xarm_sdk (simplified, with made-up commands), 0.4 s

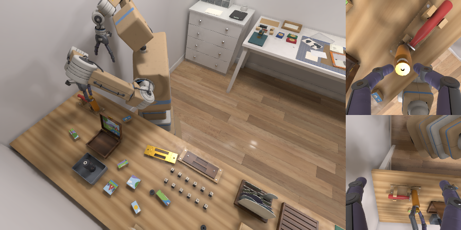R 309 -141 244, 11 17 -98, -85 53 0, 126, tips 0 -74 146, 0 74 147. L 384 120 141, 0 0 -100, 13 -99 0, 34, tips 0 26 146, 0 -25 147. Base. Camera -61 854 945, -6 -58 -81, -100 7 3
right.set_servo_cartesian([308.7, -141.3, 243.8, 180.0, 11.5, -122.3])
right.set_gripper_position(850)
right.move_thumb(0.0, -74.4, 146.1)
right.move_index(0.0, 73.6, 146.7)
left.set_servo_cartesian([384.0, 119.9, 141.1, -179.9, -0.1, 7.2])
left.set_gripper_position(230)
left.move_thumb(0.0, 25.8, 145.7)
left.move_index(0.0, -24.9, 146.5)
base.move(0.0, 0.0, 0.0)

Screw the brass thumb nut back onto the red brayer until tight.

right.set_servo_cartesian([308.8, -141.3, 243.8, 180.0, 11.5, -122.3])
left.set_servo_cartesian([384.0, 119.6, 140.8, -179.9, -0.2, 57.5])
left.set_gripper_position(231)
left.move_thumb(0.0, 25.8, 145.6)
left.move_index(0.0, -24.7, 146.5)
